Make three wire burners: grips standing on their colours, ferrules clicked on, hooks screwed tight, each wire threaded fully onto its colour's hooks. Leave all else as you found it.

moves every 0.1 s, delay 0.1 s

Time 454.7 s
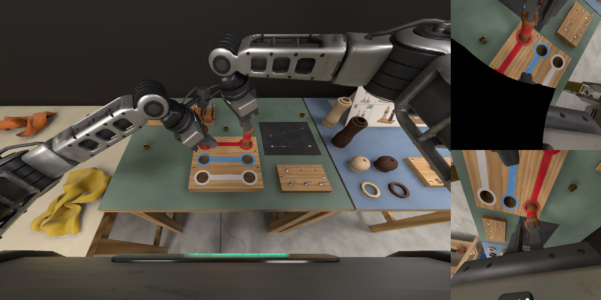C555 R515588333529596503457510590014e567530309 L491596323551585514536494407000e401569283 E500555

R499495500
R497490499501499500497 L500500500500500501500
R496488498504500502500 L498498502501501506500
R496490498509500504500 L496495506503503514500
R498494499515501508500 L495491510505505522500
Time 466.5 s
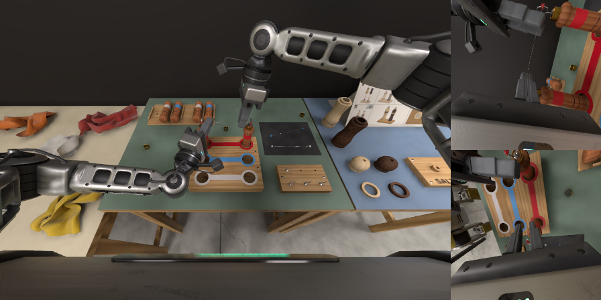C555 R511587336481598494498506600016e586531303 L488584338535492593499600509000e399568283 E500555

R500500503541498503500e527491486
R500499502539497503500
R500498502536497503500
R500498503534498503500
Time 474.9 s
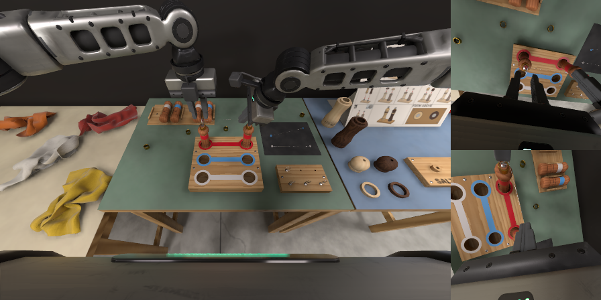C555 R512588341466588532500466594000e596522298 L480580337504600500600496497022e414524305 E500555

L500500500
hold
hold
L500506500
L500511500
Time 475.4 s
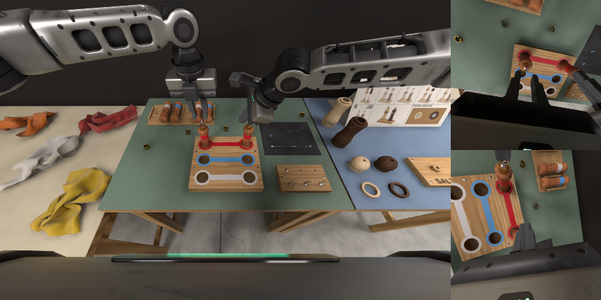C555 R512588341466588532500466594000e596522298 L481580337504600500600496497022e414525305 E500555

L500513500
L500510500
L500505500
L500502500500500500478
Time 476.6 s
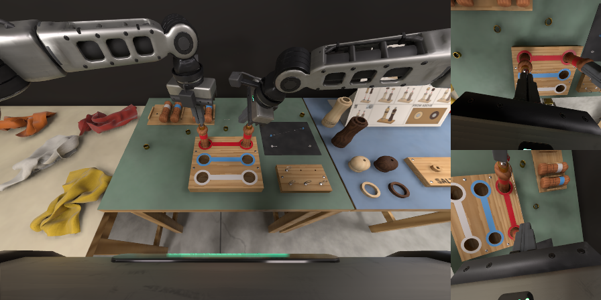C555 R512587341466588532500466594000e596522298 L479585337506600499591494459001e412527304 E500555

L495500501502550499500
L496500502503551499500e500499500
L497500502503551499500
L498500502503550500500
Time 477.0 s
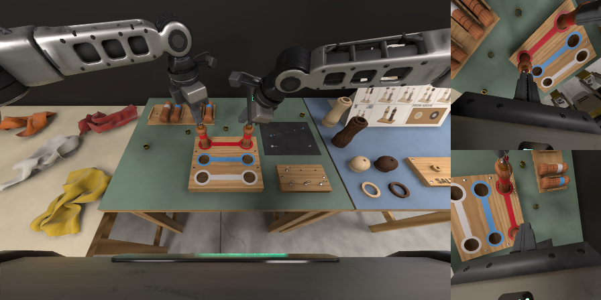C555 R512588341466588532500466594000e595522298 L478585337507600497539494408001e411528304 E500555

L499500503503550501500
L500500503503551502500
L502500503502551502500e508495503
L503500502502551502500
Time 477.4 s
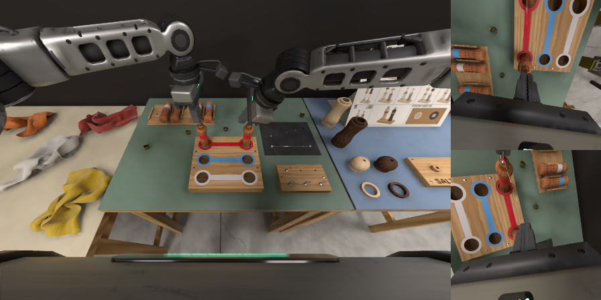C555 R512588341466588532500466594000e596522298 L478585338503600496466497406001e414528305 E500555

L504500502502551503500
L505500502502551503500
L505500502501550503500
L506499502500547502500e509495503
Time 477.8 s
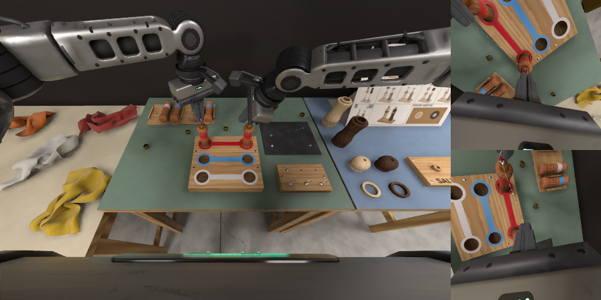C555 R512587341466588532501466594000e596521297 L479585339497600498411496454001e418528306 E500555

L504499501500530502500e506495502
L502500500500511501521
hold
hold
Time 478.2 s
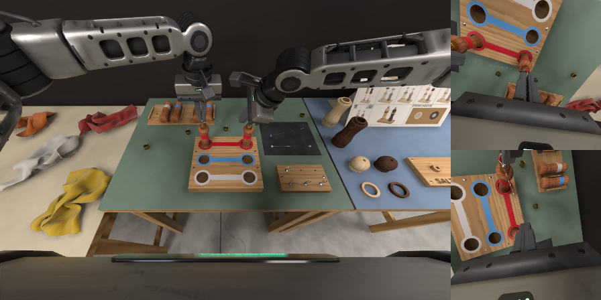C555 R512588341466588532500466594000e596522298 L481585339494600499401494488022e420527307 E500555

hold
R500500500502500500500 L500499500
R500499501513500500500e502497498 L500496500
R500498502525500500500 L500492500
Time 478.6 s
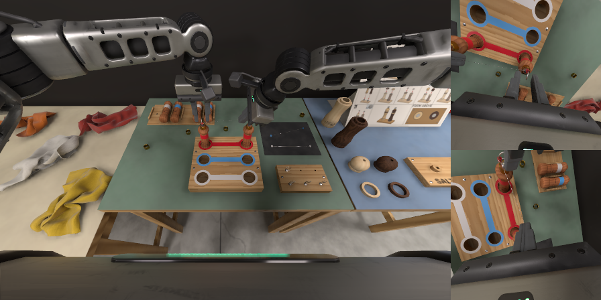C555 R512588341466587535501463593000e596521297 L481585339494600499401494488022e420527307 E500555

R499496502530500500500 L500489500
R499496502531500500500 L500489500
R499495503532500500500 L500490500
R499495502534500500500 L500494500
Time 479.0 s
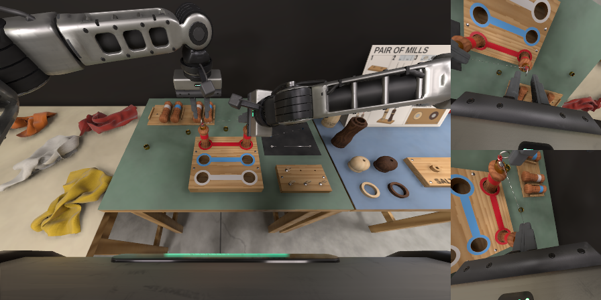C555 R512587342467564569500427568000e598531296 L481581339494600499401494488022e420525307 E500555

R499494501535500500500e496535500
R499494500534499500500e494533499
R499495500529499500500e493530498
R500497500519500500500e495519499
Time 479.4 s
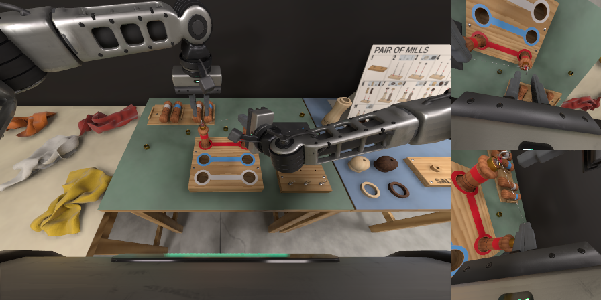C555 R512585342466525591500404527000e596545295 L481579339494600499401494488022e420525307 E500555

R500498500510500500500
hold
hold
hold
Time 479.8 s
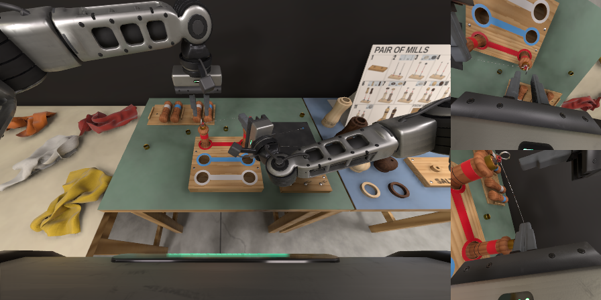C555 R511584342466513593500401513000e595547296 L481579339494600499401494488022e420525307 E500555

hold
hold
R500502501485500500500e508494496 L497497499500498500500
R501504502470500500500 L495494497501495500500
R500504500465500500500 L491493495501490499508
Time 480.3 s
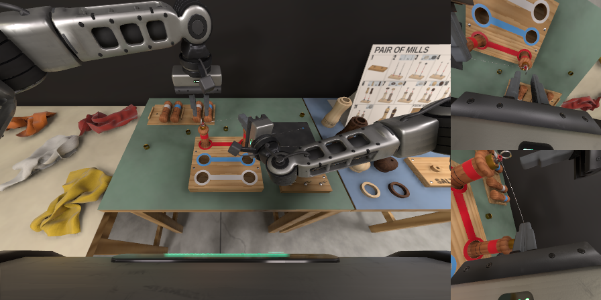C555 R512585342467526591500404528000e598543294 L480579339494600499401494486022e418524306 E500555

R499504498465500500500 L485494491501483499500
R499505498465500500500 L480495489500477500500
R500505497466500500500 L477496487500474500500
R501505497467500500500 L475499486501471500500e473498486
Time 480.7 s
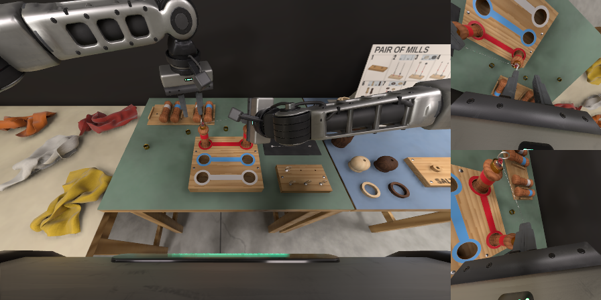C555 R511586342467567566500430571000e599529296 L473576335495600499409495460030e410523303 E500555

R500504497467501500500e494487504 L474501485501470500500e472496484
R500504497465501500500 L472501484500468499500
R500506495460500500500e485521510 L469501483500465499500
R499505494458500501500e479527513 L467502481501462500500
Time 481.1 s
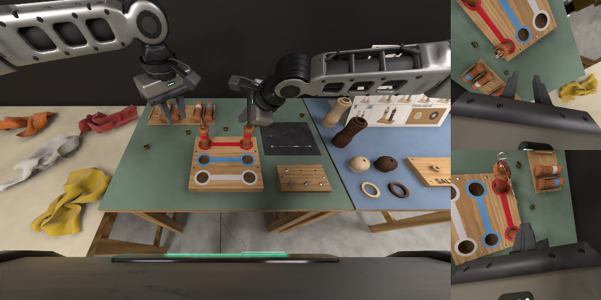C555 R512588342467591527501472596000e594528299 L461576328497600498436497423030e397523295 E500555

R499506491456500501500 L467502481501461500500
R500505492458500500500 L466501481501461500500
R499503493463499500500 L464502480500459500500
R499501494470500501500 L462501479501456499500
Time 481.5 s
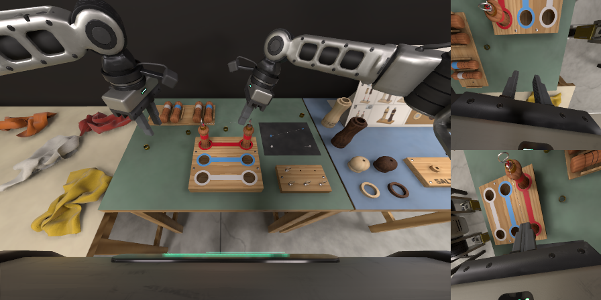C555 R511590338466589469501533594000e579537306 L447577320498600499489499401030e384524282 E500555

R499501495483501500500 L461501478501455499500
R500502497497501500500 L462501478501457500500
R501503499513500499500 L470501483500465500500
R502504501526500499500e534487490 L480501489500476500500
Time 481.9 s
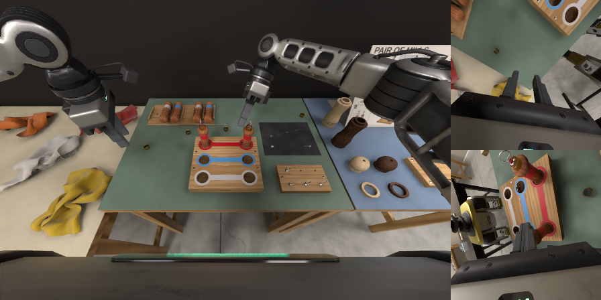C555 R511590337465581453501550587000e577538306 L431578311500600500550500414030e374527264 E500555

R501503503533500500500e538484486 L490500494500487500500e496500487
R501503503536500500500 L496500497e498496494
R500502502530500500500 Le500496499
R499501501520500500500
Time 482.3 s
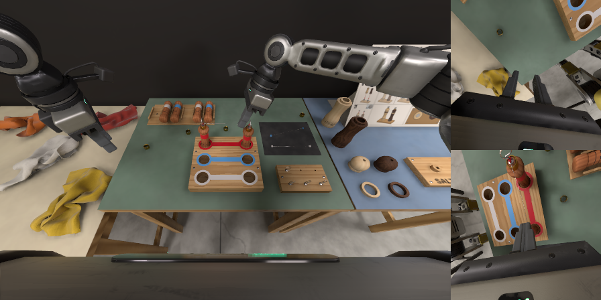C555 R511591338466594497501503600000e591532301 L426578309500600500564500423030e373526261 E500555

R499501501511500500500
R499501500504500501514
hold
hold
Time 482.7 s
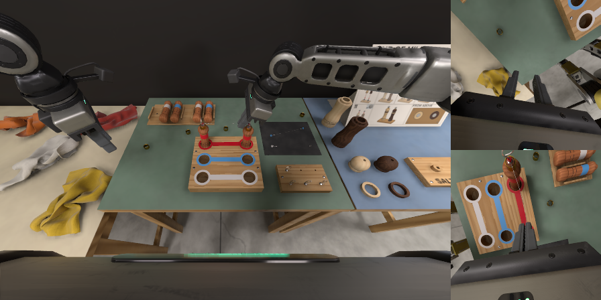C555 R511591338466593511501489599014e594532299 L427577309500600500564500423030e373526261 E500555

hold
R500500500
R500499500
R502495500
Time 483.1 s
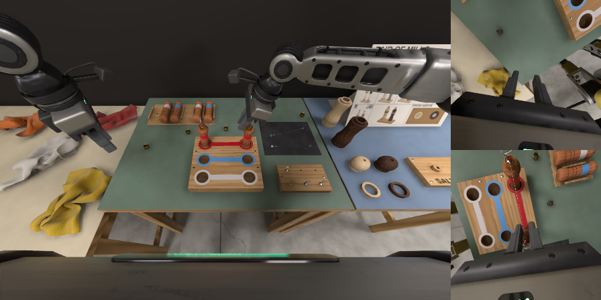C555 R511591338466593510501490599014e594532299 L427577309500600500564500423030e373526261 E500555

R504490499
R509482497500500499500
R515476494500502498516
R526477489498507497500
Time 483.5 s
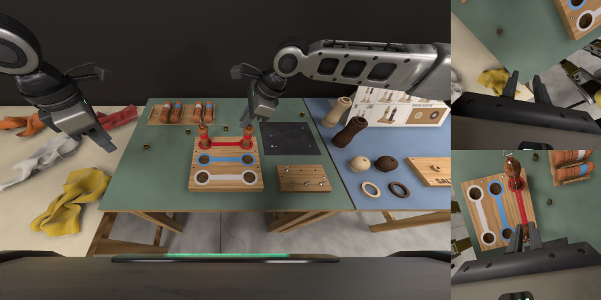C555 R514585337466594510501489599020e597528297 L427578309500600500564500423030e373526261 E500555

R537484483496511496500
R545491479495515494500e527489476
R550496476494517492500e529491472
R552498474494518492500e529493468
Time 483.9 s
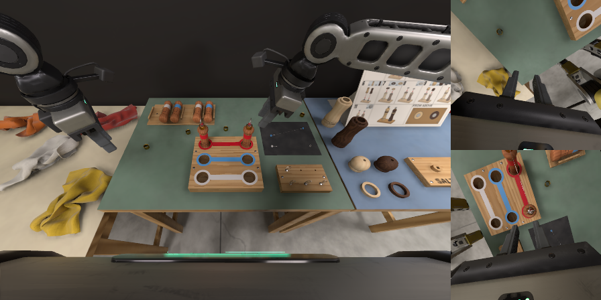C555 R528579331473596511516493599030e605525290 L427578309500600500564500423030e373526261 E500555

R552499473494519492500
R552499473493519492500
R552498474493519492500
R551499475494518492500
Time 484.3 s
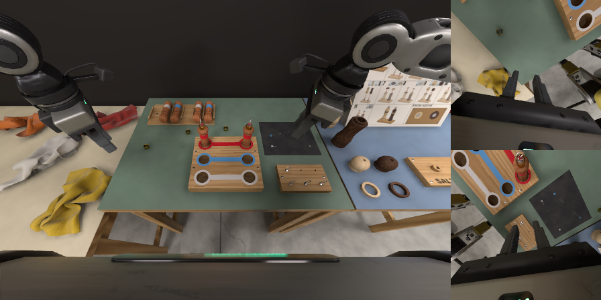C555 R550578320487599508541498591030e617523276 L427578309500600500564500423030e373526261 E500555

R547499476494517492500
R536499482495513494500
R523499488497508496500
R511500494498504497500
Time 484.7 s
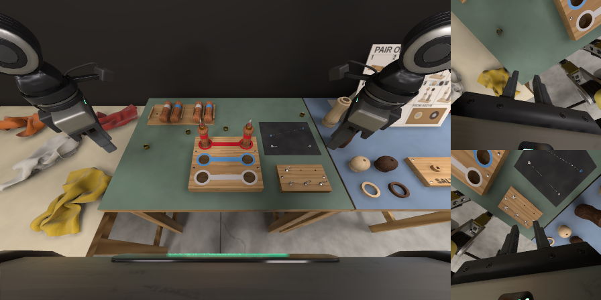C555 R569578310498600502562500579030e624525262 L426578309500600500564500423030e373526261 E500555

R504500498
hold
hold
B501500500
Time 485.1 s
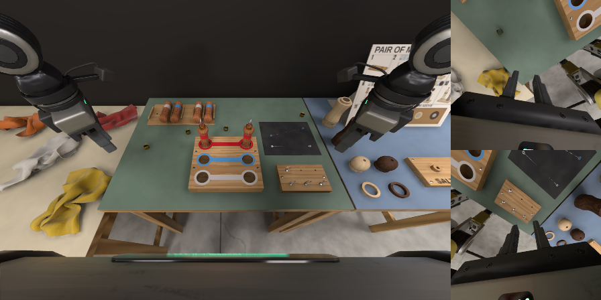C555 R572578308500600500565500576030e625525260 L427578309500600500564500423030e373526261 E500555

B510500500
B525500500
B539500500
B545500500
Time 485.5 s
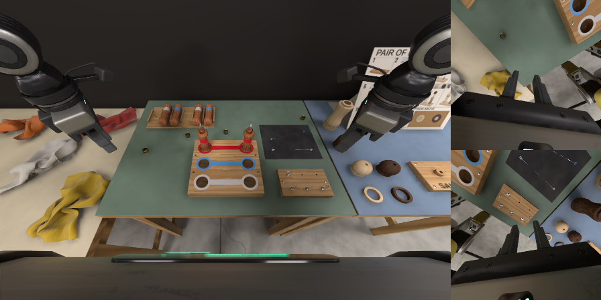C555 R572577308500600501565499576030e625525258 L427577309500600501564500423030e373526259 E500555

B540500500
B526500500
hold
hold
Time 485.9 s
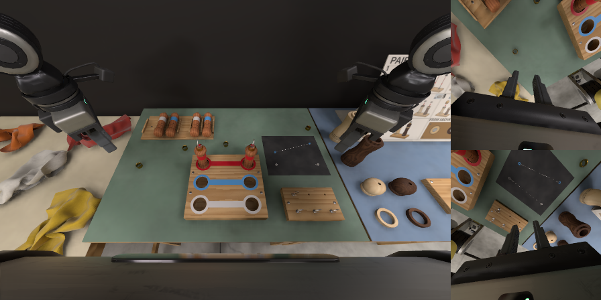C555 R572578308500600500565500576030e625525259 L427578308500600500564500423030e373526260 E500555

hold
hold
hold
hold
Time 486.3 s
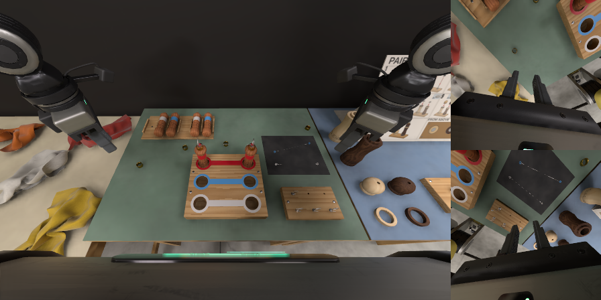C555 R572578308500600500565500576030e625525260 L427578309500600500564500423030e373526260 E500555

hold
L505503506500506500509
L511506513500513500500
L519511523500523500500
